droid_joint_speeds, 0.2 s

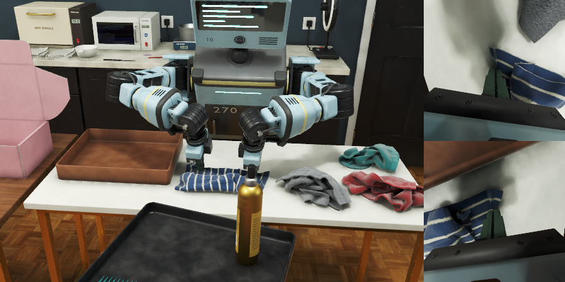R joints 136 27 -101 92 118 -90 -20, 485 -107 821, -34 6 -94, -93 12 35, 2. L joints 134 16 -98 80 115 -97 -34, 506 66 821, -35 5 -94, 93 -12 -35, 2. Torso joints 262. Base. Camera 1674 38 1477, -90 -8 -43, -9 100 1

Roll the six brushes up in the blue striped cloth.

[0.10, 0.10, 0.04, 0.38, -0.06, 0.08, 0.28, 0.97, 0.09, 0.18, 0.06, 0.48, -0.04, 0.10, 0.29, 0.97, 0.000, 0.000, 0.000, 0.00]
